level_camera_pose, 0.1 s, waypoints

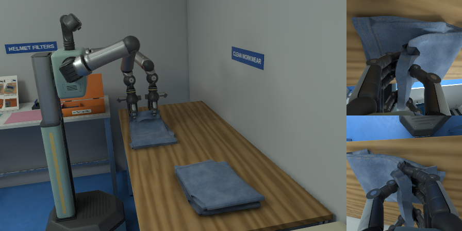R -279 640 1920, 7 98 -17, -25 18 95, 11, tips 0 -13 143, 23 8 145, 0 15 147, -23 10 146. L -154 640 1956, -1 98 -18, 25 -17 -95, 10, tips 0 10 143, 23 -12 145, 0 -18 147, -23 -12 145. Base. Camera 1558, -1 32 95, 100 5 0
R430660730507598483475518595011t500500500i500500500m500500500r500500500 L461660739499598482525483405010t500500500i500500500m500500500r500500500 B500500500

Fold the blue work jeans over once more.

R430663733508597477475525594000t500516492i500493497m500488495r500491496 L461663741501597476525476406000t500485492i500508497m500512496r500507498
